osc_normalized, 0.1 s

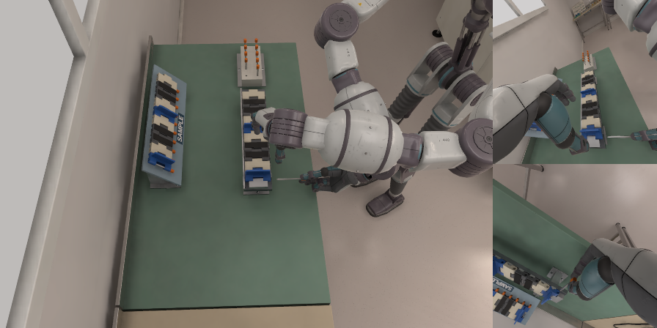R 693 191 78, 92 -40 -3, -3 1 -100, 0, tips 23 44 153, 25 70 155, 9 56 79. L 801 126 268, 0 0 -100, 3 100 0, 94, tips 21 0 153, 30 -115 155, 6 -115 155. Base. Camera 1166 728 1282, -23 -47 -85, -91 42 1

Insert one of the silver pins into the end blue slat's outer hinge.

[0.027, -0.012, -0.001, 0.000, 0.000, 0.000, 1.00, 0.000, 0.000, 0.000, 0.000, 0.000, 0.000, 0.000, 0.000, 0.000, 0.000, 0.000, 0.000, 0.000, 0.000, 0.000, -0.59, 0.000, 0.000, 0.000, 0.000, 0.000, 0.000, 0.000, 0.000, 0.000, 0.000, 0.000, 0.000]
